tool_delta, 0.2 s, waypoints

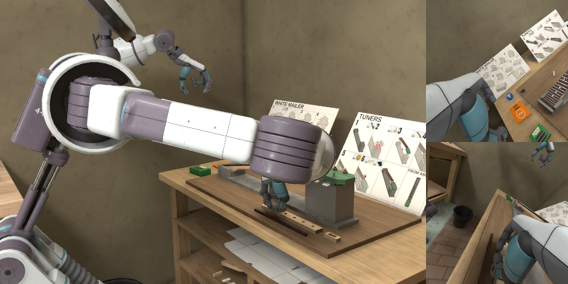R 172 531 1306, -4 100 6, -42 -7 91, 0, tips 24 44 133, 27 72 135, 9 54 82. L -82 215 1881, 1 100 0, -94 0 -35, 42, tips 22 -16 147, 21 -101 148, 9 -55 93. Base. Camera 566, -1 23 97, 100 4 0

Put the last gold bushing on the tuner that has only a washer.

R500502458500500500500t501504498i501496498m500500500 L500500500500500500499t499499499i500500500m500500499 B500500500
